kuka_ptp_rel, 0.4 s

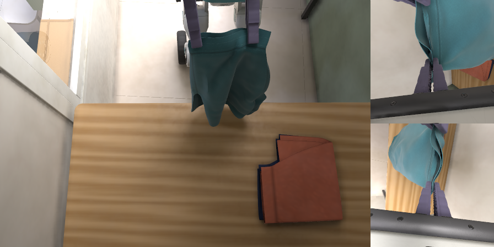R joints 126 21 -55 55 -104 115 -55, 550 -191 515, 56 14 -82, 83 -5 56, 7. L joints 143 -2 -93 65 -97 85 -23, 553 -61 514, 88 0 -48, -48 3 -88, 5. Torso joints 249. Base. Camera 923 -240 1193, -25 2 -97, 6 100 0

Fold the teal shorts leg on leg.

R: PTP_REL {A1 1.55, A2 0.45, A3 -3.36, A4 0.55, A5 2.89, A6 -0.12, A7 1.11}
R: GRIP(8.0)
L: PTP_REL {A1 0.61, A2 -1.75, A3 -0.35, A4 -1.74, A5 0.63, A6 2.35, A7 0.14}
L: GRIP(4.1)
